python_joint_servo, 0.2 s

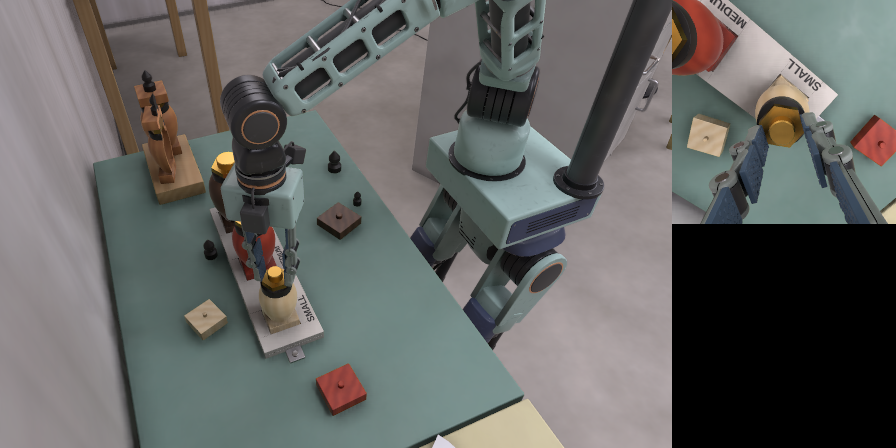R joints -45 30 -40 96 22 61 123, 514 128 1054, 0 0 -100, -81 58 0, 35. Torso joints 400. Base. Camera 633 652 1673, -28 -65 -70, -92 40 0
arm.servo_j([-0.779, 0.529, -0.703, 1.681, 0.383, 1.073, 2.149])
arm.gripper.move(0.035)
torso.move(0.400)
base.move(0.000, 0.000, 0.000)

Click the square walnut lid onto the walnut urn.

arm.servo_j([-0.786, 0.494, -0.713, 1.675, 0.357, 1.106, 2.143])
arm.gripper.move(0.075)
